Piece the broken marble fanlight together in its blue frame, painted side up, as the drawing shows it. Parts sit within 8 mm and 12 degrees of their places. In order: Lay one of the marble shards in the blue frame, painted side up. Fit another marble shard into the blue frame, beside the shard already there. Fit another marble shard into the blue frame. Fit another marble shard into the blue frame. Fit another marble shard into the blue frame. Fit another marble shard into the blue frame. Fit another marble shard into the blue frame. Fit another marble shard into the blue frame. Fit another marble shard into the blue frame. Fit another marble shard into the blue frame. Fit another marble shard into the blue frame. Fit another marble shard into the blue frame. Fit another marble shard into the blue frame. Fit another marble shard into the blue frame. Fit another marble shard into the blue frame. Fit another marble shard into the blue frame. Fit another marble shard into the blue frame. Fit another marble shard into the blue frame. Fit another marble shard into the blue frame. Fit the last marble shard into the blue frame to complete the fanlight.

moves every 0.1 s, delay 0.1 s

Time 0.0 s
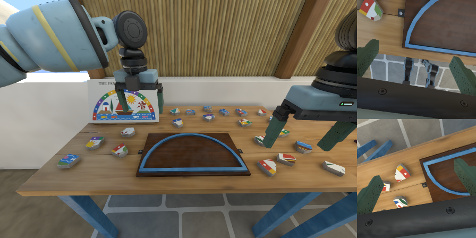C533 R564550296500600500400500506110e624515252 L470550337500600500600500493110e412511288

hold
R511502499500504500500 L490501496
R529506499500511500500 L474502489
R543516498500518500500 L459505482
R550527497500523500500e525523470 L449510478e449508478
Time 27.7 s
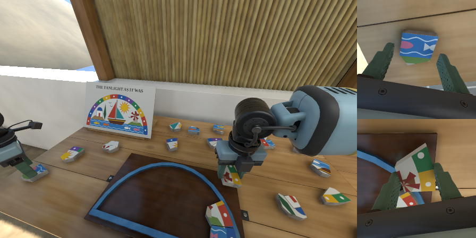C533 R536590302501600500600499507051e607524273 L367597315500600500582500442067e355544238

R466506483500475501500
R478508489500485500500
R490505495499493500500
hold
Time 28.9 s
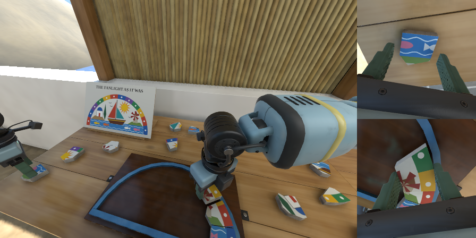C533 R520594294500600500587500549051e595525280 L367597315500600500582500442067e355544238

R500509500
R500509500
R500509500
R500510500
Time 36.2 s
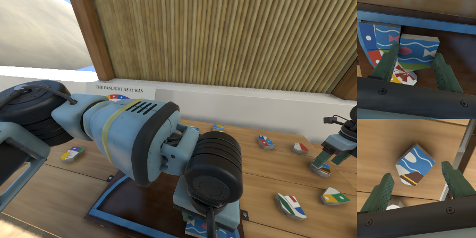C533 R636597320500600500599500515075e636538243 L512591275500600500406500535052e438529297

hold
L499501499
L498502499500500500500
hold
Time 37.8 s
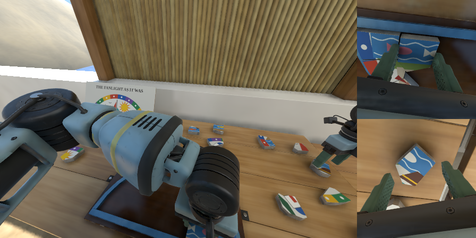C533 R637597320500600500599500515075e636538243 L513597274500600500406500535053e440533298

L500500500
hold
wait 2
L500493500
L497486502
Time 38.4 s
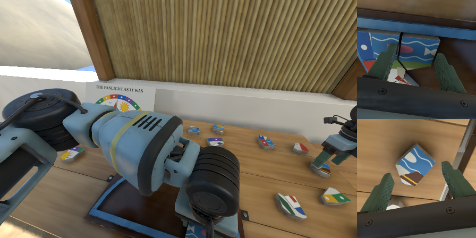C533 R637597320500600500599500515075e636538243 L513597274500600500406500535059e440533298

L484486513500498500500e477490499
L468490525500496500520
L458494534500495500500
L454498537500493500500
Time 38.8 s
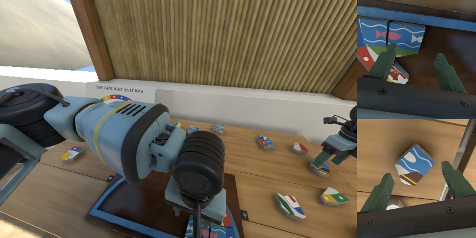C533 R637597320500600500599500515075e636538243 L505592279500600500405500533064e430530298

L453500538500492500500
L453500537500491500500e452501486
L453500537500491501500
L453499538500490501500
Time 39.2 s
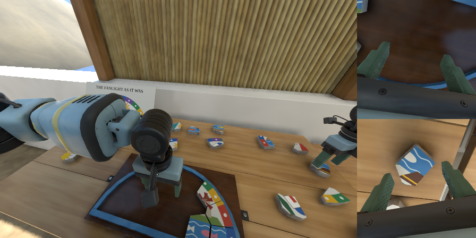C533 R637597320500600500599500515075e636538243 L485591296501600500402501521079e408531293

L453500538500490500500
L453501538501490500500e470505484
L453500538501490501500e475503485
L453500537500490501500e478504486
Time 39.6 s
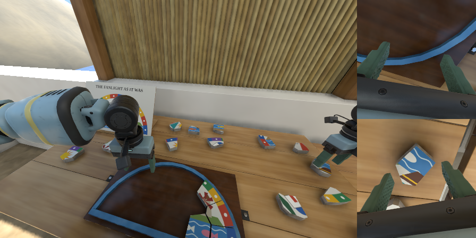C533 R637596320500600500599500515075e636538243 L467591310501600499400501508079e392534286

L453501537500490500500e481504487
L454500538501490500500e486503490
L453500538501491501500e491502493
L454501537500492501500
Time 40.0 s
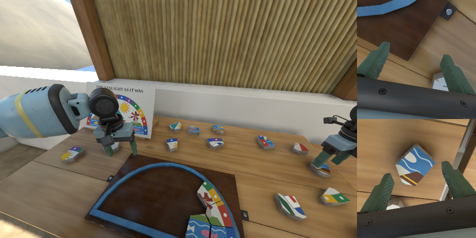C533 R637597320500600500599500515075e636538243 L444591329501600500400501491079e384536281

L456503535500493500500
L461507531501494500500
L473513521501496501500
L486515512501497501500
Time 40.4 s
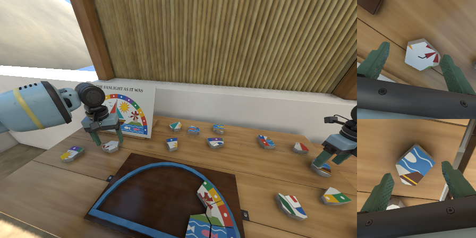C533 R637596320500600500599500515075e636538243 L427592343501600499402501481079e382538280

L495510505
hold
L501500500500500500500
hold
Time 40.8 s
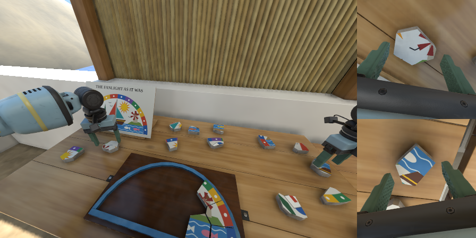C533 R637596320500600500599500515075e636538243 L421596347500600500402500478079e382540280

hold
L501506500
L502511499
L502511499e501501501
